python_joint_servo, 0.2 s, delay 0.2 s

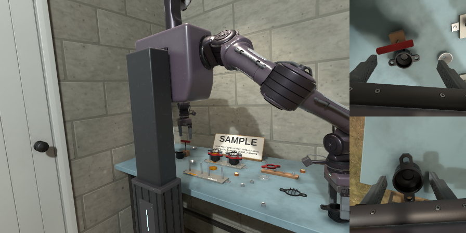R joints -49 44 33 92 -65 -29 -58, 178 -532 44, 0 0 -100, 93 38 0, 77. L joints 91 55 -122 101 -60 -5 116, 434 287 149, 0 0 -100, -32 -95 0, 110. Torso joints 883. Base. Camera -604 -562 439, 74 66 -11, 66 -75 -7
right.servo_j([-0.862, 0.772, 0.575, 1.602, -1.131, -0.499, -1.017])
right.gripper.move(0.077)
left.servo_j([1.595, 0.962, -2.124, 1.769, -1.039, -0.084, 2.021])
left.gripper.move(0.110)
torso.move(0.883)
base.move(0.000, 0.000, 0.000)

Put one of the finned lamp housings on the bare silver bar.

right.servo_j([-0.854, 0.770, 0.558, 1.588, -1.112, -0.499, -1.030])
